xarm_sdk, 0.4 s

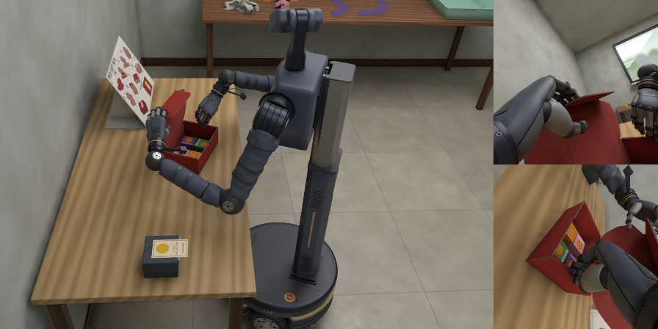R 434 -119 872, 40 2 -92, -1 100 1, 0, tips 9 43 123, 22 55 127, 4 53 125, -13 47 122, -27 49 110. L 509 91 1004, 18 -92 -34, -29 28 -91, 44, tips 14 -17 124, 21 -74 125, 4 -78 125, -12 -79 122, -28 -79 110. Base. Camera -215 1536 2069, 20 -75 -62, -96 -29 4
right.set_servo_cartesian([433.6, -119.2, 871.6, 179.2, 23.6, -179.6])
right.set_gripper_position(0)
right.move_thumb(9.3, 42.9, 122.7)
right.move_index(21.9, 55.4, 127.1)
right.move_middle(4.1, 53.4, 125.0)
right.move_ring(-12.7, 47.2, 122.0)
right.move_little(-27.1, 48.8, 109.6)
left.set_servo_cartesian([509.4, 91.3, 1003.8, -110.6, -12.7, -164.4])
left.set_gripper_position(388)
left.move_thumb(14.4, -17.1, 124.3)
left.move_index(20.7, -74.2, 125.4)
left.move_middle(3.8, -77.6, 125.2)
left.move_ring(-12.2, -78.9, 122.0)
left.move_little(-27.6, -78.9, 109.6)
base.move(0.0, 0.0, 0.0)

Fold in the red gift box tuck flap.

right.set_servo_cartesian([435.4, -121.1, 856.4, 179.9, 22.2, -179.0])
right.move_thumb(15.7, 52.7, 119.8)
right.move_index(20.2, 41.1, 122.0)
right.move_middle(4.3, 50.5, 123.9)
right.move_ring(-12.7, 47.1, 122.0)
right.move_little(-27.5, 49.3, 109.6)
left.set_servo_cartesian([506.1, 131.3, 1015.5, -110.9, -13.5, -164.0])
left.set_gripper_position(373)
left.move_thumb(14.4, -16.6, 124.5)
left.move_index(20.3, -73.5, 124.8)
left.move_middle(4.0, -75.6, 125.8)
left.move_ring(-12.3, -76.3, 121.4)
left.move_little(-27.6, -79.1, 109.2)
